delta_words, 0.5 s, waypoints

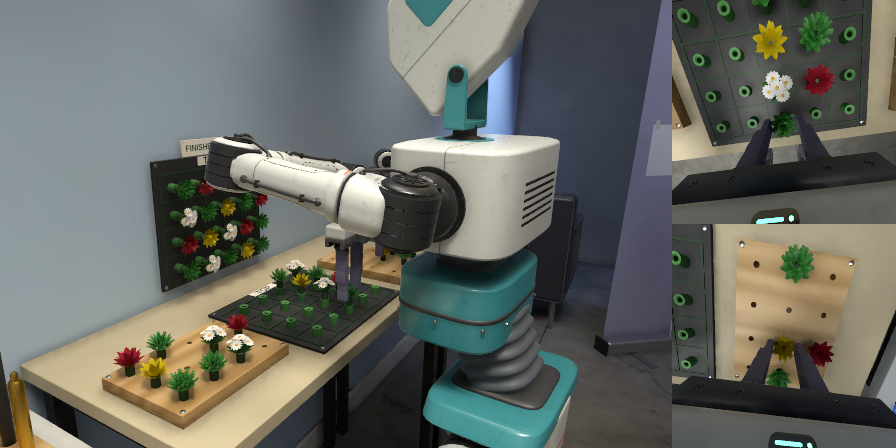R 139 433 1362, 0 100 0, 52 0 85, 39. L 31 429 1040, 0 100 0, 53 0 85, 45. Base. Camera 489, 0 25 97, 100 0 0

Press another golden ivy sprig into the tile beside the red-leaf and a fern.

R up 6 tipaway 0 close 4 L left 1 up 8 tipaway 0 open 15
